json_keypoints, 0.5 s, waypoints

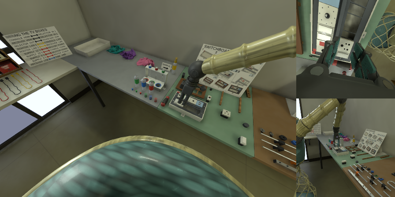R 585 -72 89, -1 2 -100, -97 25 1, 41. Base. Camera 123 23 602, 60 20 -77, 31 -95 0
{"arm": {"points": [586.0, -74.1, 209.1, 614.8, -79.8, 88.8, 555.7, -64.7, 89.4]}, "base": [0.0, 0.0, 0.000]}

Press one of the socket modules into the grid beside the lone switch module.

{"arm": {"points": [587.8, -62.4, 219.3, 595.8, -67.4, 99.3, 580.2, -54.9, 99.4]}}
